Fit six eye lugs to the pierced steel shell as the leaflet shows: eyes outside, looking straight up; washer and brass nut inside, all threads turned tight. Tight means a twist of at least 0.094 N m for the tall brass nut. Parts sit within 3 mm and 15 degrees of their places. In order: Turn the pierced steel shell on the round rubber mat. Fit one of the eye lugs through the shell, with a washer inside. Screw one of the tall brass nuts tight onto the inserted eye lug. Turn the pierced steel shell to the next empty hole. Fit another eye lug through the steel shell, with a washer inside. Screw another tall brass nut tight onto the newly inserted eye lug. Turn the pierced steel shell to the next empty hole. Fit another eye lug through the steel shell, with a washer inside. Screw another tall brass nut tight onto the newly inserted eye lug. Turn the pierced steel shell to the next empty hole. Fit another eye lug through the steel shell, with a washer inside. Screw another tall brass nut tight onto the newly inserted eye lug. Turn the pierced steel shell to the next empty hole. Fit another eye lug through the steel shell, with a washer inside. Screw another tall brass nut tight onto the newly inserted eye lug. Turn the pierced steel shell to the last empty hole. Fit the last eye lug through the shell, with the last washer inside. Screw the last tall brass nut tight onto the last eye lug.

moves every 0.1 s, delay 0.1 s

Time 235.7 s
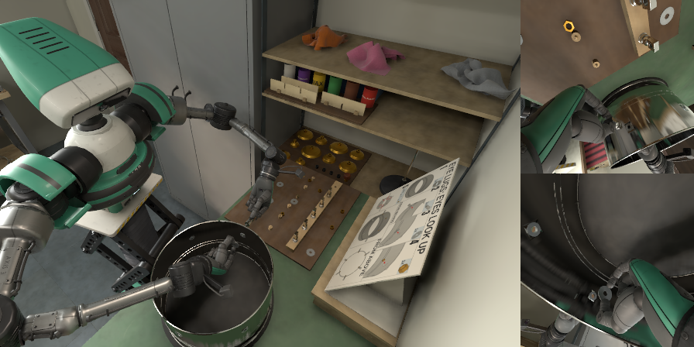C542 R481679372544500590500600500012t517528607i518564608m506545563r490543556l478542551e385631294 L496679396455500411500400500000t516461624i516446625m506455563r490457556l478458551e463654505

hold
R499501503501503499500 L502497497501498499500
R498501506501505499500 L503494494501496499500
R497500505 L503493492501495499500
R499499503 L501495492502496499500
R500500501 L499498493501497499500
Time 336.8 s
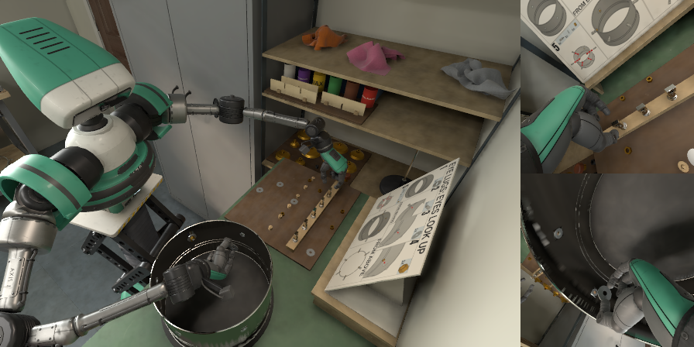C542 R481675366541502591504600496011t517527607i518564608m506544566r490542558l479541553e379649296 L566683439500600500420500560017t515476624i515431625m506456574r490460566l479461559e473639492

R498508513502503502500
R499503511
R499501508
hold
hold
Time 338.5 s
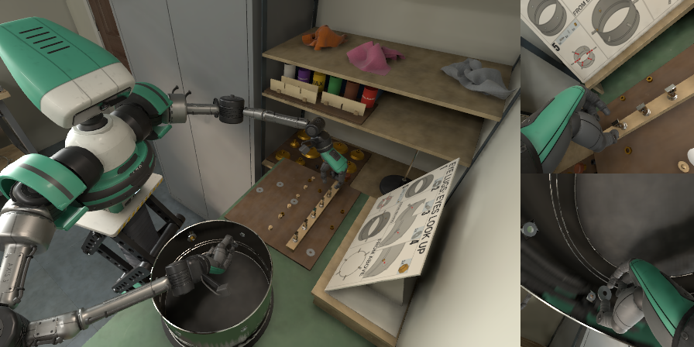C542 R480679372546500589500600500011t517527607i518564608m506544567r490542560l478540554e382639294 L566683439500600500420500560017t515476624i515431625m506456574r490460566l479461559e473639491

hold
Re503494500
hold
hold
hold
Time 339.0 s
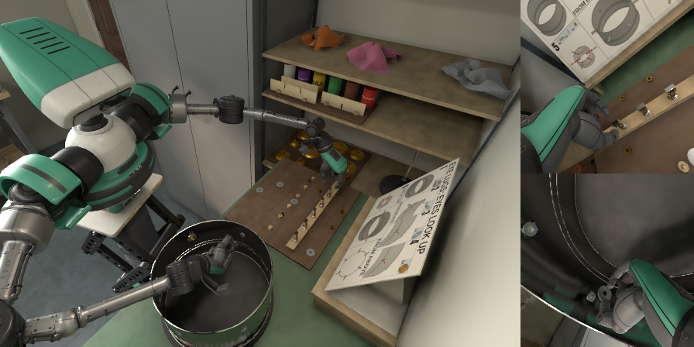C542 R480679372546500589500600500011t517527607i518564608m506544567r490542560l478540554e383634294 L566683439500600500420500560017t515476624i515431625m506456574r490460566l479461559e473639492

L500503499t500497500i500503500
L500507499t500493499i501507499r500500499
L501512498t500499500i500501500r500499500
L501513499500500499500t500494499i500506499
L500512499t501485495i502515495m500500497r500499498l500499498
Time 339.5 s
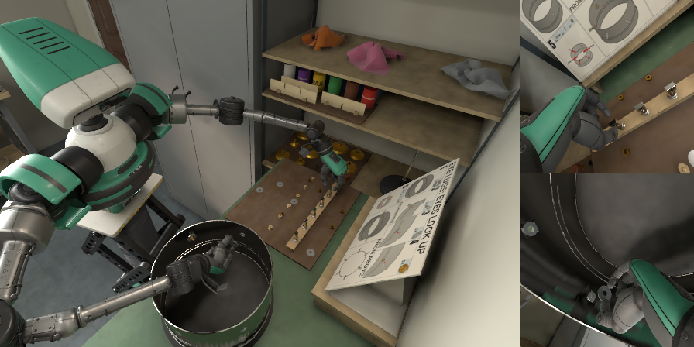C542 R480679372546500589500600500011t517527607i518564608m506544567r490542560l478540554e383634294 L567687438500600500420500560012t515472624i516434625m506456574r490460566l479461559e473640491

L500508501t500499500i500502500m499500500r499500500l500499500
L500503500t500506502i499494502m500500501r500501501l500500501
Lt499510503i498490503m500500502
Lt500505501i499495501
Lt500501500
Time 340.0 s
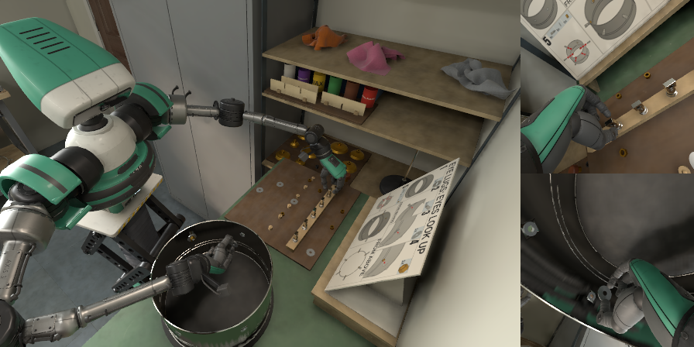C542 R480679372546500589500600500011t517527607i518564608m506544567r490542560l478540554e383634294 L567690438500600500420500560012t515472624i515435625m506456574r490460566l479461560e473642491

Lt500495500i500503500
Lt500494500i501505500
Li501505500
Lt500496500i501506500
Lt500496500i500505500
Lt500496500i500505500
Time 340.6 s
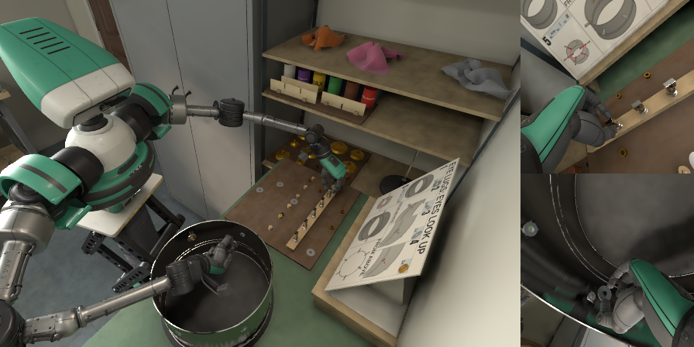C542 R480679372546500589500600500011t517527607i518564608m506544567r490542560l478540554e383634294 L567690438500600500420500560004t515467624i516440626m506456574r490460566l479461560e473642491

Lt500496500i500506500
Lt500496500
Lt500497499i501505498r500500499
Lt501491497i502509496m500500498r500500498l500499498
Lt501486495i502514494m500500497r500500497l501500497
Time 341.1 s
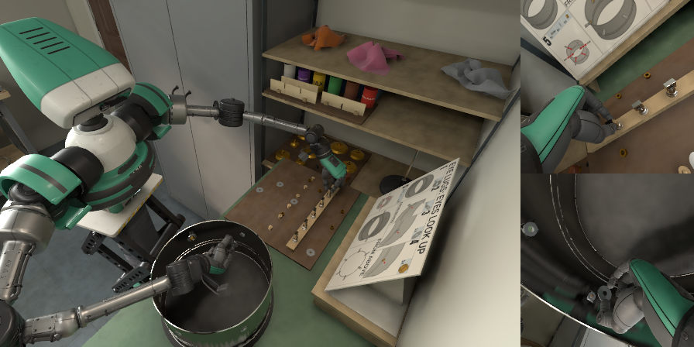C542 R480679372546500589500600500011t517527607i518564608m506544567r490542560l478540554e383634294 L567690438500600500420500560000t515464625i516444626m506456574r490460566l479461560e473642491

Lt501485495m500500497r500500497l501499497
Li503514495m500500497r500500497l501499497
Lt502486495m500500497r500500497
Lm500500497r500500497l500500498
Lm500500497r500500497l500500498
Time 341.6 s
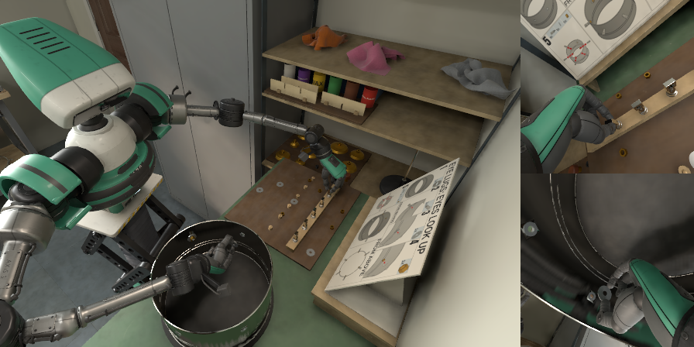C542 R480679372546500589500600500011t517527607i518564608m506544567r490542560l478540554e383634294 L567690438500600500420500560000t514462624i517445626m506456570r490460562l479460555e473642491

hold
Lt503487495m500500497r500499497l500499498
L500498500
L499495500t504487495i501515494m500500497l500499498
L498490500m500499498r499499499
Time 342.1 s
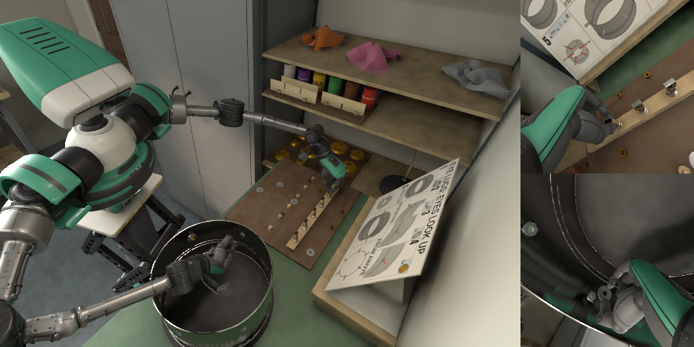C542 R480679372546500589500600500011t517527607i518564608m506544567r490542560l478540554e383634294 L567690438500600500420500560000t514462624i518445626m506456565r491460558l479459552e473642491

L497485501
L492478499t503489496i501512495m500499499r499499499
L485474498t502493498i500508497r500498499
L477474495500500501500t502494499i500506498r500498500
L470477491499499503500t502492498i500507497m500500501
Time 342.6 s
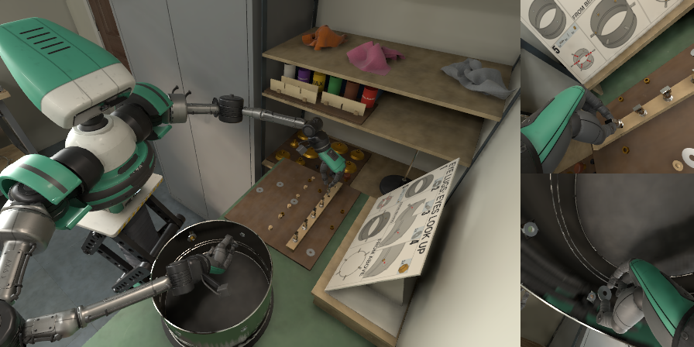C542 R480679372546500589500600500011t517527607i518564608m506544567r490542560l478540554e383634294 L563681438501600500420501560000t516462624i517445626m506455563r490458556l478458551e472639495

L467484486499497507500t502490497i501509497
L467490483498496512500t502489496i502511496m500501500
L471496483496494517500t502488496i502512496m500500499r500500499
L475499484495492522500t501487495i502514495e505496489
L478501486495490525500t501486495
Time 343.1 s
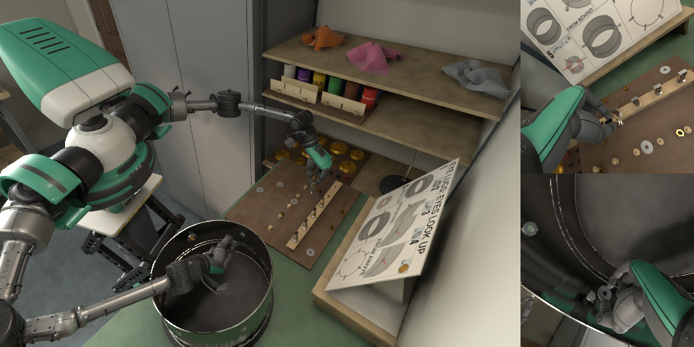C542 R480679372546500589500600500011t517527607i518564608m506544567r490542560l478540554e383634294 L547674431486599496417490555000t517462624i517445626m506455563r490457556l478458551e470637500

L481501488495489527500
L482502489494489527500t501489496i502512495
L481502489494489527500t501491497i502511496
L480503489495488527500t500495499i501506498
L481503489495487526500m500500501r500500501
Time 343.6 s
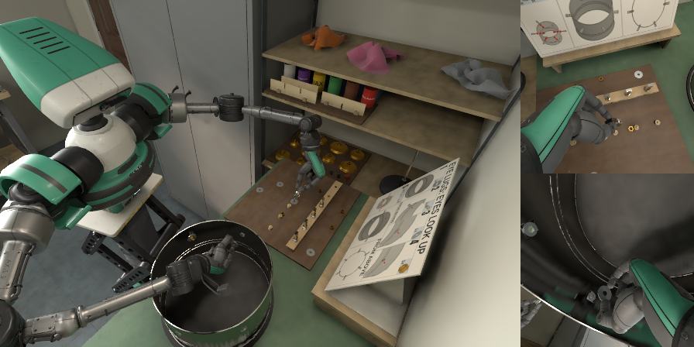C542 R480679372546500589500600500011t517527607i518564608m506544567r490542560l478540554e383634294 L535674424445581479420457542000t517462624i516445625m506455563r490457556l478458551e473638491

L480503489496485525500t500494498l500500501
L479503489498484524500m500501502
L479503490499482523500
L479502490500481522500e495508511
L478502490501480522500t500493498i501507498r500501501e494507514
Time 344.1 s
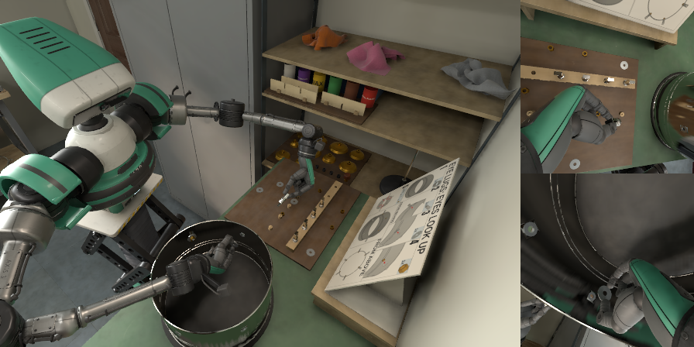C542 R480679372546500589500600500011t517527607i518564608m506544567r490542560l478540554e383634294 L524675417425549456437427526000t516463624i516445626m506456565r490457557l478458552e473642490

L477503490501480522500t500491497i501508497
L477503490501480522500t500490497i501510497m500499499r500500499
L477503490501480522500t501489496i502511496l500500499
L477502490501480522500t501487496i502513495m500499498
L477502489500481522500t501489497i502511496
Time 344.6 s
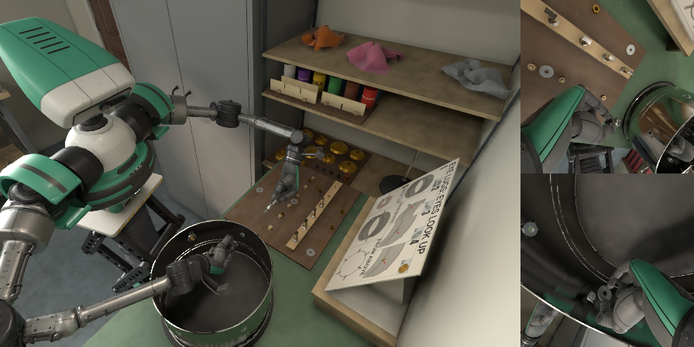C542 R480679372546500589500600500011t517527607i518564608m506544567r490542560l478540554e383634294 L513675410432521430465407507000t516462624i516445626m506455564r490458557l478459552e469647498

L477503488500483520500t501488496i502512495
L478504487501485517500t501486495i502513495
L481505485501489512500t501488496i502511496
L484506482500493508500t501490496i502509496r500499499
L488506483500496505500t501494498i501504498
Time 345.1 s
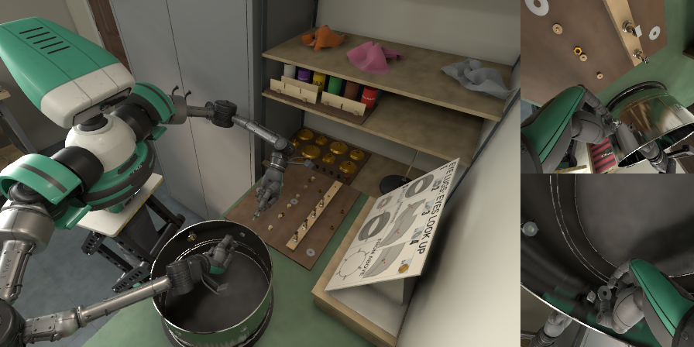C542 R480679372546500589500600500011t517527607i518564608m506544567r490542560l478540554e383634294 L502676403451502413495400500000t516462624i516446625m507455563r490458556l478459551e464652505

L491506485m500501501r500500501l501500501e501501497
L493504489i500505499
L495502493
L498501496t501494498i501506498m500500501
Li501507498
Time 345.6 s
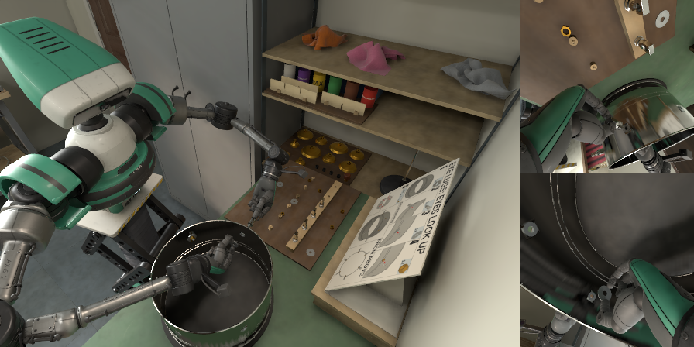C542 R480679372546500589500600500011t517527607i518564608m506544567r490542560l478540554e383634294 L498679396454500411500400500000t516462624i516446625m507456564r490457557l478459552e464653503

Lt501493498
Lm500500499r499500499
Li501507497l500500499
R499499503500502500500 L500497498501500499500t501492497
R499499505500504500500 L500495496503500499500t501491497i501507497
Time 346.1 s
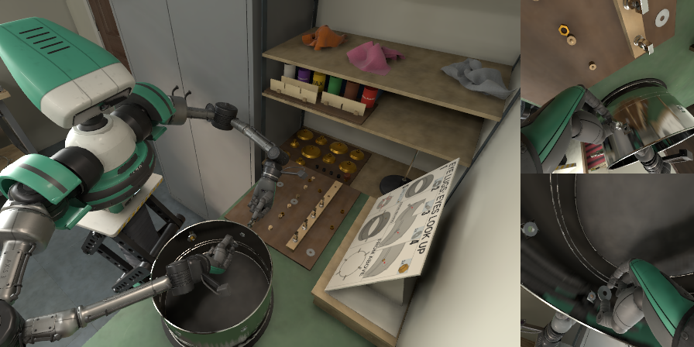C542 R480679372546500589500600500011t517527607i518564608m506544567r490542560l478540554e383634294 L498679395454500411500400500000t516462624i516446625m507455564r490457557l478459552e464653503

R499499504500504500500 L499495494503501499500
L497497494502501499500i501508497
L496499495t501491497
L496500496i501509497
Lr500499499
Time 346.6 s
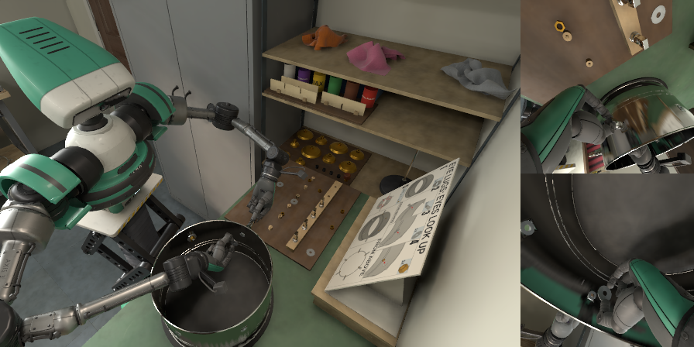C542 R480679374550500587500600500011t517527607i518564608m506544567r490542560l478540554e383633294 L497678393453504412498400496000t516462624i516446625m507455563r489457556l478459551e465652501

Lt501490497
L500500500
Li502510496
Lt502489496
L499500499
L498501498
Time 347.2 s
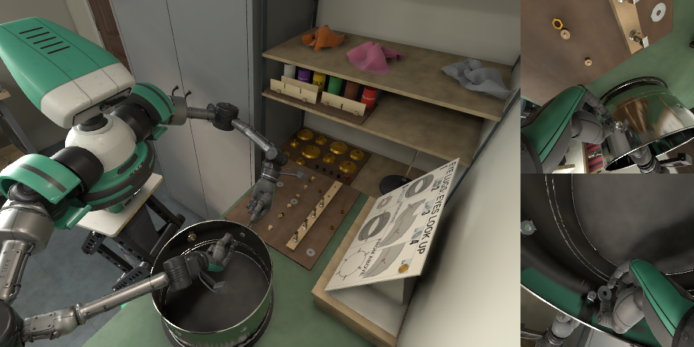C542 R480679374550500587500600500011t517527607i518564608m506544567r490542560l478540554e383633294 L497678392453504412498400496000t516461624i517446625m507455563r490457556l478459551e466652501

L496502497t501489496i501511496
L495502496
L495502496t501488496i502512496
L496501496
L497500496i502512495m500499499
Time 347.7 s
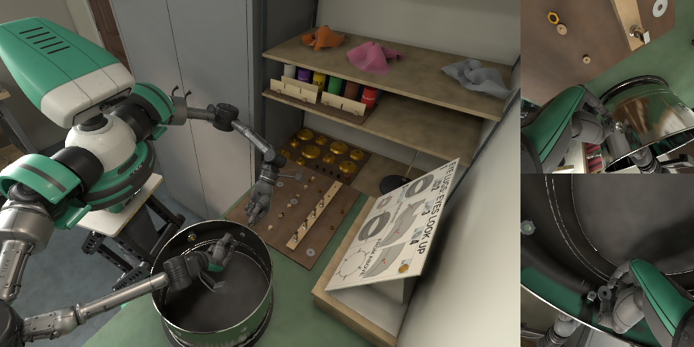C542 R480679374550500587500600500011t517527607i518564608m506544567r490542560l478540554e383633294 L495679390453504412498400496000t516461624i516446625m507455563r490457556l478459551e465653500

L497499495
hold
hold
L500498498
L502497501
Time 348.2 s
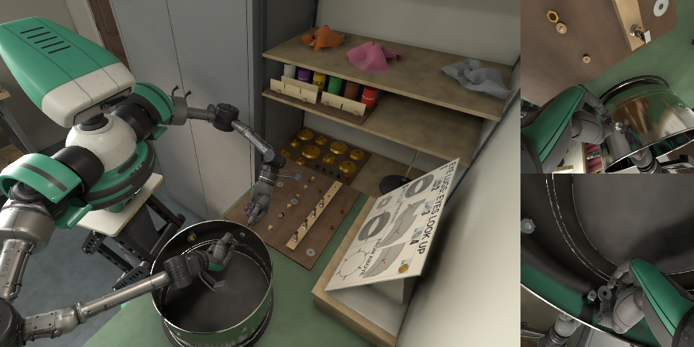C542 R480679374550501587500600500011t517527607i518564608m506544567r490542560l478540554e383633294 L495679390454504411498400496000t515461624i516447625m507454562r490457556l478459551e465653500

L504497503
L505497505
L504498505
hold
L500500501
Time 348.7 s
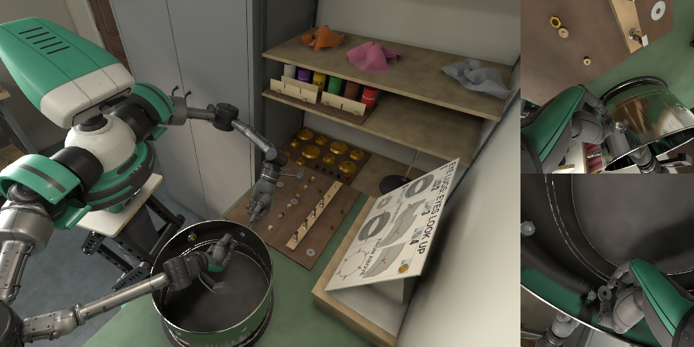C542 R480679373550500587500600500011t517527607i518564608m506544567r490542560l478540554e383633294 L496678391453504412498400496000t515461624i516447625m507454562r490457556l478459551e466652501

hold
hold
L498500499t503487495
L497501498
L496501497
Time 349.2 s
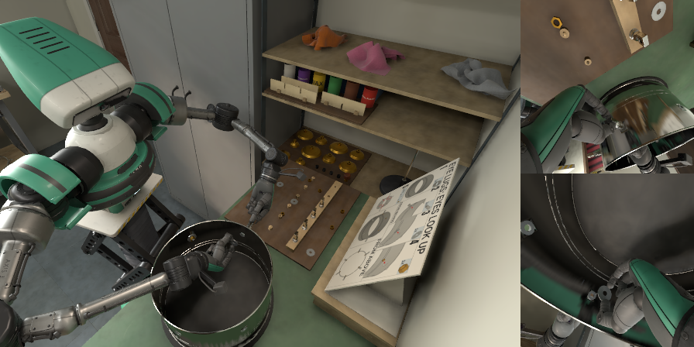C542 R480679374550500587500600500011t517527607i518564608m506544567r490542560l478540554e383633294 L496678392453504412498400496000t516461624i516447625m507454562r490457556l478459551e465652501

L495502496
L495502496
L496501496
L497500496
L497499495
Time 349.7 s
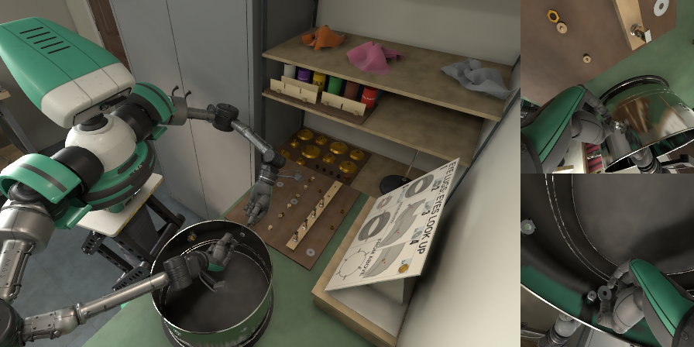C542 R480679374550501587500600500011t517527607i518564608m506544567r490542560l478540554e383633294 L494679390454504412498400496000t516461624i516446625m507454562r490457556l478459551e465653501

L497499495
Rt501501500i501497498m500500501 L497499495
hold
hold
hold
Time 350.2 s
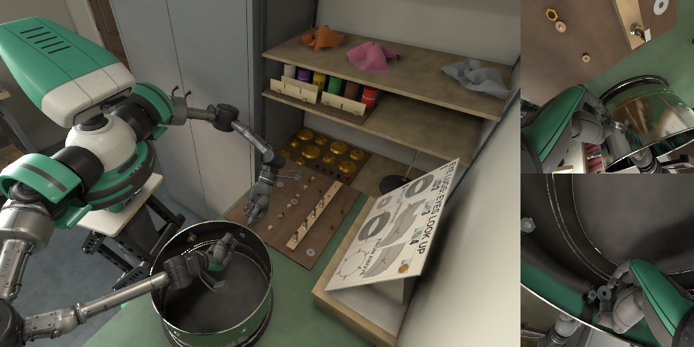C542 R480679374550501587500600500011t517527607i518563607m506544568r490542560l478540554e383633294 L494679390454504412498400496000t516461623i516446625m507454562r490457556l478459551e465653500

L500498499
L503497502
L505497504
L505497506
L504498505
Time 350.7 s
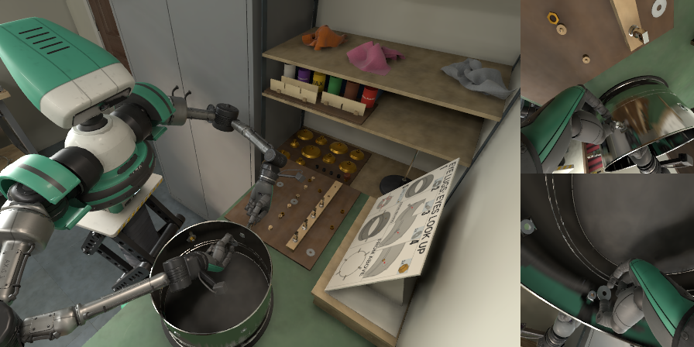C542 R480679373550500587500600500011t518527607i518563607m506544568r490542560l478540554e383633294 L495678391453504412498400496000t516461624i516446625m507454562r490457556l478459551e465653500

hold
R500500501
hold
hold
L498500499
L497500498
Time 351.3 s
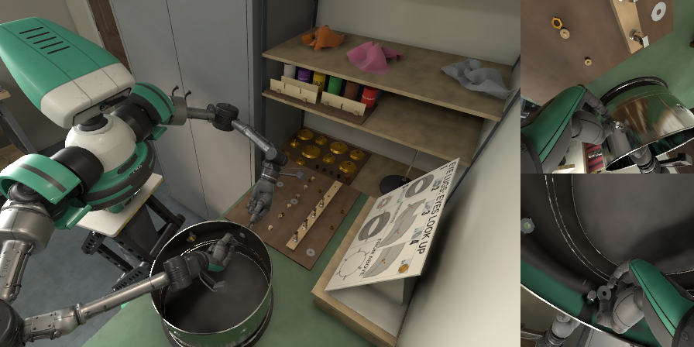C542 R480679374550500587500600500011t518527607i518563607m506544568r490542560l478540554e383633294 L496678392453504412498400496000t516461624i516446625m507454562r490457556l478459551e465653501

L496501497
L495502496
L495502496
L496501496t501488496
Rt499501498i500498499 L498500496
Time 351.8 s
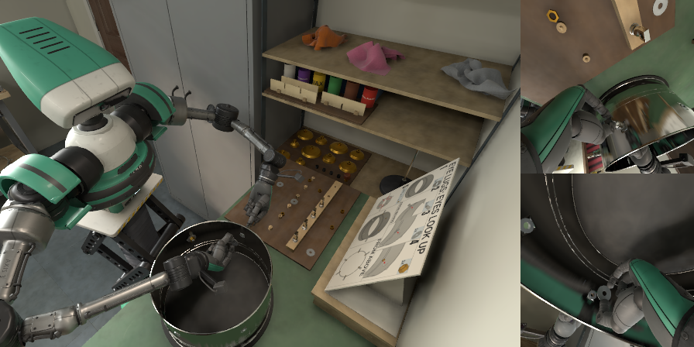C542 R480679374550500587500600500011t518527607i518563607m506544568r490542560l478540554e383633294 L494679390453504412498400496000t516461624i516446625m507454562r490457556l478459551e465653500

L498499497
L499499498
hold
hold
hold
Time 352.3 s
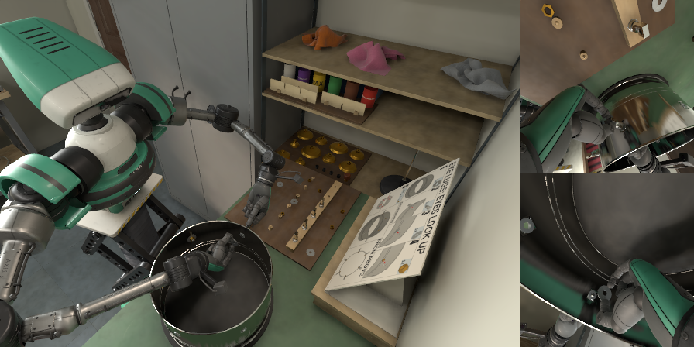C542 R480679374550500587500600500011t517527606i518564607m506544568r490542560l478540554e383633294 L494679389453504412498400496000t516461624i516447625m507454562r490457556l478459551e466653500

L499499498
L499499496
L498499495
L498499496
hold
L499500499
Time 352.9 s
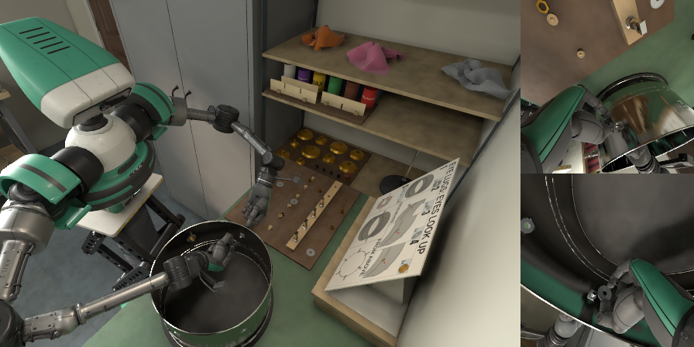C542 R480679374550500587500600500011t517527606i518564607m506544568r490542560l478540554e383633294 L493679387453504412498400496000t516461624i516447625m507454562r490457556l478459551e466654499

hold
hold
R504498500 L500499500
R508497501
R511496502
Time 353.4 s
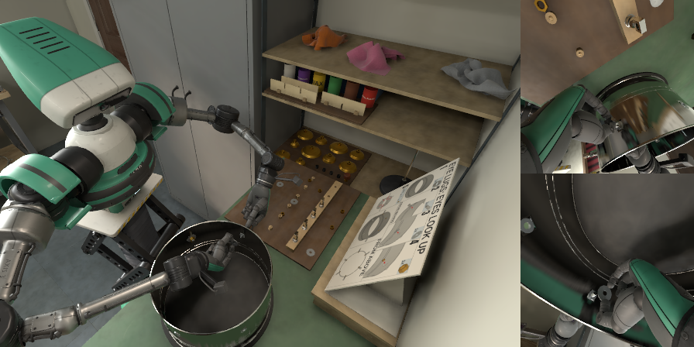C542 R480679374550500587500600500011t517527606i518564607m506544568r490542560l478540554e383633294 L493679387453504412498400496000t516461624i516447625m507454562r490457556l478459551e466654498

R510496502
R507498503
R503501504
R500502505
R499501504
